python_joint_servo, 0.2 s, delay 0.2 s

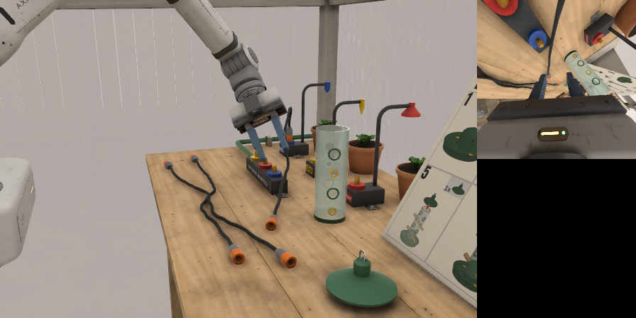R joints -18 45 92 -48 64 -9, 640 29 103, 8 -68 -73, 82 -37 43, 40. Torso joints 487. Camera 290 -805 344, 30 91 -28, 95 -32 -2
arm.servo_j([-0.309, 0.792, 1.599, -0.840, 1.109, -0.160])
arm.gripper.move(0.040)
torso.move(0.487)

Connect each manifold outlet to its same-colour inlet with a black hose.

arm.servo_j([-0.206, 0.870, 1.611, -0.861, 1.270, -0.516])
